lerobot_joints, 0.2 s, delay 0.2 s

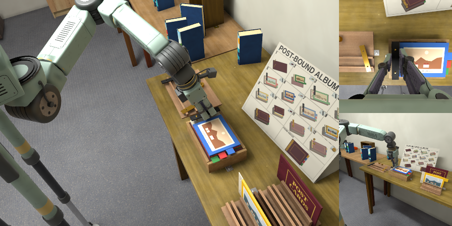R joints -37 106 91 124 95 75 -76, 664 -189 93, 32 -7 -95, -23 -97 0, 18. Torso joints 591. Camera 281 -781 817, 28 65 -71, 84 -53 -15
{"j1.pos": -37.3, "j2.pos": 106.3, "j3.pos": 90.8, "j4.pos": 123.8, "j5.pos": 95.5, "j6.pos": 75.1, "j7.pos": -75.7, "grip.pos": 15, "t1.pos": 591.0}

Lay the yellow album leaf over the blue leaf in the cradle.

{"j1.pos": -37.4, "j2.pos": 106.6, "j3.pos": 90.3, "j4.pos": 123.7, "j5.pos": 94.9, "j6.pos": 75.3, "j7.pos": -75.5, "grip.pos": 28, "t1.pos": 591.1}
